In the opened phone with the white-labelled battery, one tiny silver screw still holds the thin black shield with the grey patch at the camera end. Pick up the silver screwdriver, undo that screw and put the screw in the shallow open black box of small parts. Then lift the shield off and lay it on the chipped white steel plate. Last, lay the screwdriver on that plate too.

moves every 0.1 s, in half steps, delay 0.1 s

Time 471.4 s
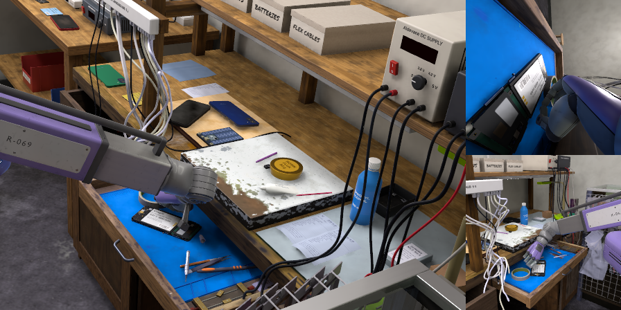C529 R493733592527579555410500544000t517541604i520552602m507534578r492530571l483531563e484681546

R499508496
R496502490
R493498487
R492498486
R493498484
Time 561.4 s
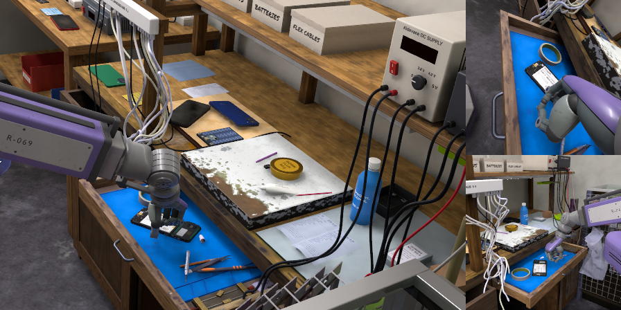C529 R483729556493598480517521596000t516536608i521544612m506533578r492529571l484530562e463665532

Ri499491495
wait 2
Rt502500496i499521505m500503509r499502507l499502509
Rt501500496i495539498
Ri496534492l499502507
Ri497515489
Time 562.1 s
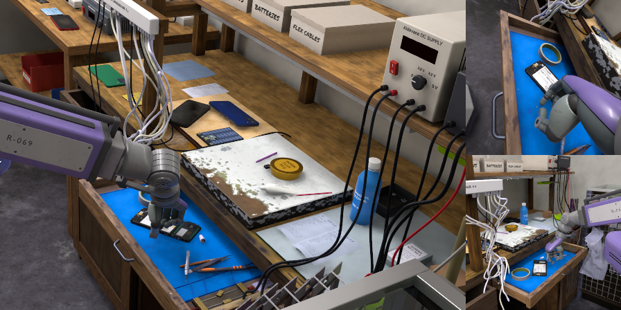C529 R483729556493598480517521596002t517536604i518570615m506536585r491531578l482532569e463665532

Ri500497493
Ri501491498
Ri501490499
Rt501501500i501489499
Rt501499500i501490499
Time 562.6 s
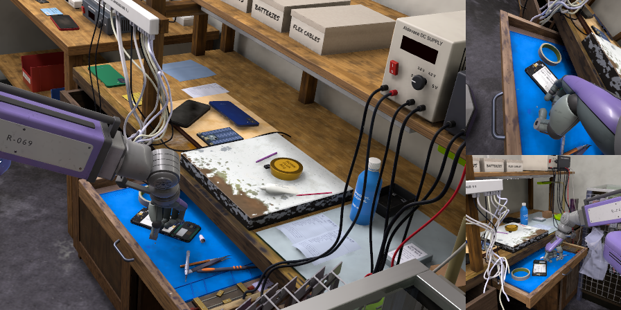C529 R483729556493598480517521596002t517535604i518568605m506536587r491532578l482532570e463665532

Ri500496500
Ri501496500
Rt500501500
Rt500499499i501497499
Rt500503498i501495497m500499497r500499497l501500498
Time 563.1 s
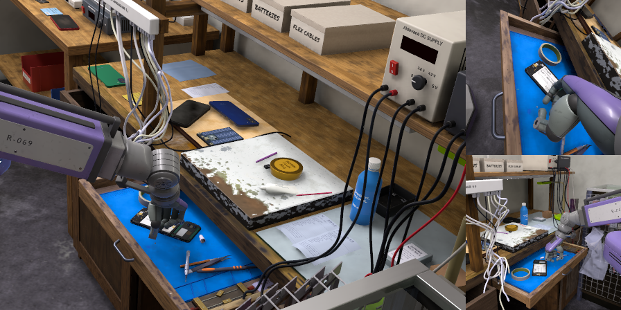C529 R483729556493598480517521596000t518535604i519560604m506536587r491532578l482532570e463665532

Rt500499500i500499499m500500501r500500499l500500501
Rt499501501i499501501m500500501
Rt500500501r500500501
hold
Ri500501500
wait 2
Rt500503500i501496499
Rt500505500
Ri501495499
Ri500496499
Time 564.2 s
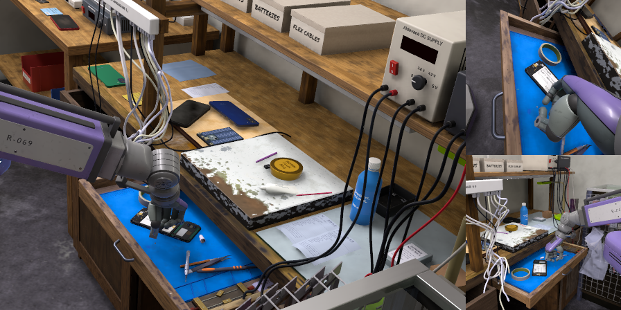C529 R483729556493598480517521596000t518538604i520557603m506536587r491531579l482532571e463665532

hold
Rt500501500
Rt500502500
hold
Rt500502500
Rt500498499r500500499
Rt500500498i500497498m500499497r500499497l501500498
Rm500498496r500499496l502500497
Rt501504497i501495497m500498496r500499496l502499496
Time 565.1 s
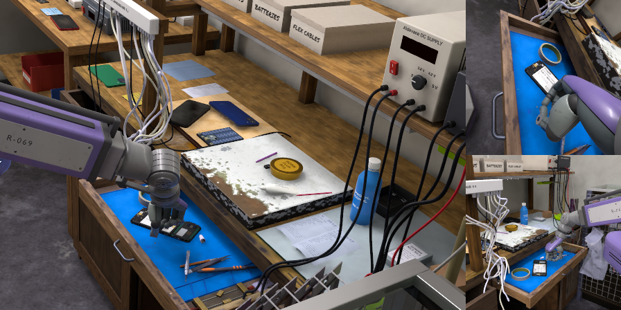C529 R483729556493598480517521596000t517540603i520553603m507535585r491531577l482532570e463665532

Rt501504498m500498496r500499496l502499496
Rt500502499i500499499m500498496r500499496l501499496
Rt500509498i500497500m500499496r500499496
hold
Ri501497500
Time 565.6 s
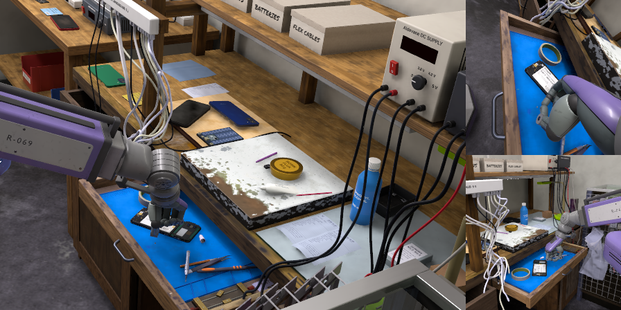C529 R483729556493598480517521596000t517542604i520553603m507533579r492530572l483530564e463665532

Rt502509497i501497500l501500500
Rt502510496i501497500
Rt502510496i501497500
Rt502510495i501497500
Rt502511495i500497500
Ri500497500
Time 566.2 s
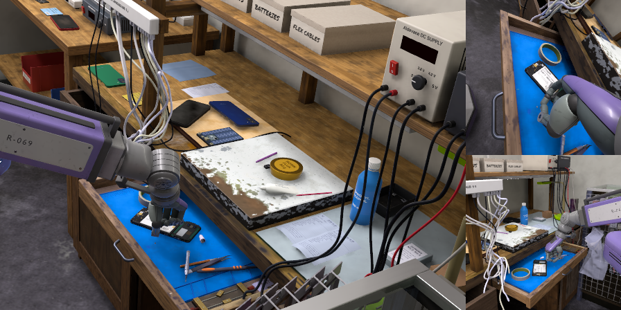C529 R483729556493598480517521596000t517546606i521555607m507533579r492529572l483530563e463665532

Ri500497500
Rt503511495
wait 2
R500506503506500497500t501496496i499495493m500503507r500502506l499502506
R500514506511500497500t501492496i499498493m500502508
R501518504t501489498i499502495r500501503
R500518500t500490499i499507499r500501502l500501504
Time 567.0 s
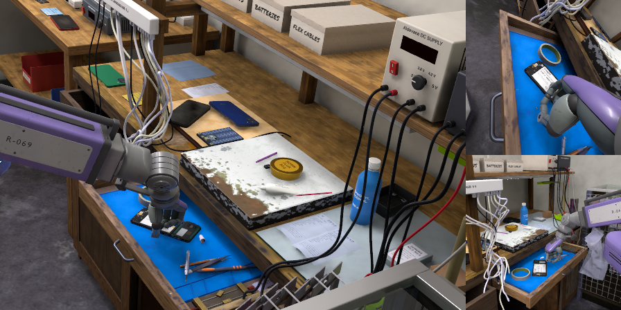C529 R483730557494598483517518597000t517544606i520555605m507535584r492531576l482532567e463667531

R500516500i498506501m500501501l500500502
R497514500t500496499
R499512499
R499510499
hold
